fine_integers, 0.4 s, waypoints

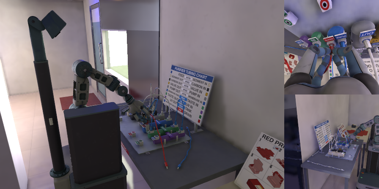R 191 -409 125, -20 -57 -80, 48 -77 43, 15, tips 0 -17 158, 17 0 157, 0 17 158, -18 0 157. Base. Camera -972 126 728, 87 -38 -32, -40 -91 -2
19132,-40940,12481,24895,5651,-4563,1540,0,-1718,15755,1731,0,15733,0,1722,15755,-1812,0,15726,0,0,0

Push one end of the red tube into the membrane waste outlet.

19150,-40978,12513,24921,5652,-4580,958,0,-1818,15755,1520,0,15657,0,968,15767,-1120,0,15764,-51,-1,4
